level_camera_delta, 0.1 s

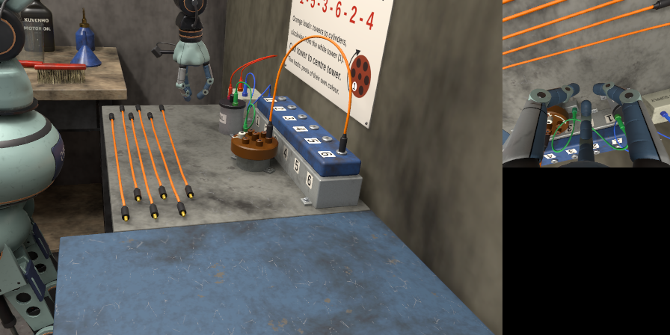R -128 403 1310, 4 100 8, 47 -10 88, 25, tips 0 -20 147, 18 10 146, -17 10 146. Base. Camera 552, 4 42 91, 100 -8 0

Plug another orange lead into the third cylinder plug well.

R463501536515504508501t500500500i500500500m500500500 B500500500
